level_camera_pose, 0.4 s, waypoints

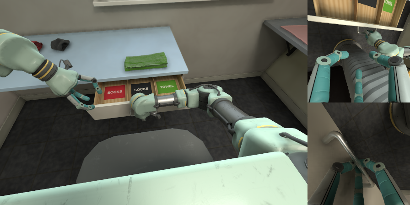R -63 659 355, -4 95 31, -79 16 -59, 0, tips 0 -7 146, 6 3 145, -4 2 144. L -241 389 278, 42 91 5, 66 -34 67, 58, tips 0 37 147, 32 -18 147, -32 -19 146. Base. Head -8 56. Camera 1364, 0 83 55, 100 0 0
R484665339496595531421516441000t500500500i500500500m500500500 L440597320542591505566466567058t500500500i500500500m500500500 B500500500 E500500

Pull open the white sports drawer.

R488665310498599514421507439033t500526482i471483474m527484475 L440597319542591505566466567058 E499500
